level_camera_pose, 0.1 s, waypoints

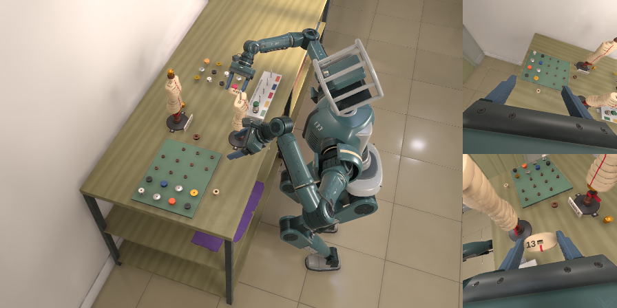R 11 1415 1511, -37 68 -63, -86 -1 51, 64. L 9 1188 988, -71 68 18, 25 0 97, 91. Base. Camera 1585, 0 78 62, 100 0 0
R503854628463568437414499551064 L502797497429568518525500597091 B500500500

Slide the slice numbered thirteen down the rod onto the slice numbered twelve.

R507835624439568459445500583055
